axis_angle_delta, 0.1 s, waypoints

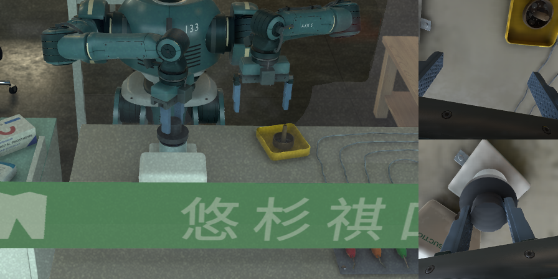R 458 11 132, -1 0 -100, -81 58 1, 40. L 430 225 170, 3 0 -100, -11 99 0, 110. Base. Camera 1871 12 1032, -83 5 -56, 4 100 4

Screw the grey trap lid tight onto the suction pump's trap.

right position: -0.1 0.0 -1.1; rotation: 0.32 -0.11 -0.94 0.8; gripper: 3.1
left position: 0.0 0.0 0.0
base: 0.0 0.0 0.0
